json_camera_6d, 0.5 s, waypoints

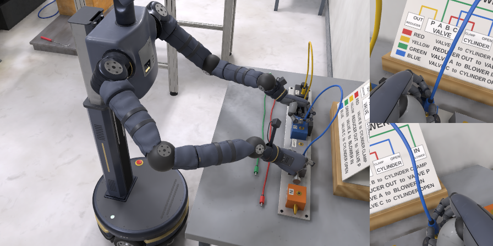R 423 125 1301, 58 6 81, 72 44 -54, 3, tips 18 34 106, 18 59 107, 6 45 62, -10 43 56, -22 42 50. L 468 5 1423, 22 97 -12, -97 20 -17, 3, tips 18 -33 106, 19 -58 108, 6 -45 62, -10 -43 56, -22 -42 51. Base. Camera 1057, -1 -74 -68
{"right": {"position": [0.423, 0.125, 1.301], "rotation": [0.392, -0.895, -0.214, 0.716, 0.443, -0.539], "gripper": 0.003, "thumb": [0.018, 0.034, 0.106], "index": [0.018, 0.059, 0.107], "middle": [0.006, 0.045, 0.062], "ring": [-0.010, 0.043, 0.056], "little": [-0.022, 0.042, 0.050]}, "left": {"position": [0.468, 0.005, 1.423], "rotation": [0.140, -0.151, -0.979, -0.966, 0.198, -0.168], "gripper": 0.003, "thumb": [0.018, -0.033, 0.106], "index": [0.019, -0.058, 0.108], "middle": [0.006, -0.045, 0.062], "ring": [-0.010, -0.043, 0.056], "little": [-0.022, -0.042, 0.051]}, "base": [0.000, 0.000, 0.000]}

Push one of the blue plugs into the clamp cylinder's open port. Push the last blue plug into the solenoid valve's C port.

{"right": {"position": [0.422, 0.129, 1.305], "rotation": [0.347, -0.907, -0.239, 0.714, 0.421, -0.560], "gripper": 0.000, "thumb": [0.019, 0.044, 0.101], "index": [0.020, 0.048, 0.101], "middle": [0.006, 0.044, 0.063], "ring": [-0.010, 0.043, 0.055], "little": [-0.021, 0.041, 0.051]}, "left": {"position": [0.466, 0.010, 1.427], "rotation": [0.099, -0.168, -0.981, -0.963, 0.232, -0.137], "gripper": 0.000, "thumb": [0.019, -0.044, 0.101], "index": [0.021, -0.046, 0.101], "middle": [0.006, -0.045, 0.062], "ring": [-0.010, -0.044, 0.055], "little": [-0.021, -0.041, 0.051]}, "base": [0.000, 0.000, 0.000]}
